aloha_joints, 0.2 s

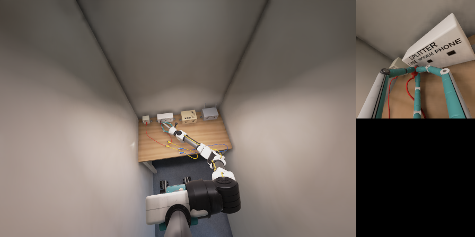R joints 30 19 -57 70 116 2 88, 700 66 43, 75 62 -24, -5 -31 -95, 7, tips 0 -8 199, 7 3 196, -7 12 200. Torso joints 537. Base. Camera 39 -16 1226, 50 -7 -86, -14 -99 0
[0.519, 0.326, -0.997, 1.222, 2.033, 0.030, 1.534, 0.04, 0.000, -0.008, 0.199, 0.007, 0.003, 0.196, -0.007, 0.012, 0.200, 0.537, 0.000, 0.000, 0.000]

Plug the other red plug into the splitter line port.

[0.648, 0.377, -1.250, 1.273, 2.249, 0.237, 1.459, 0.11, 0.000, -0.018, 0.200, 0.015, 0.009, 0.200, -0.015, 0.011, 0.200, 0.537, 0.000, 0.000, 0.000]
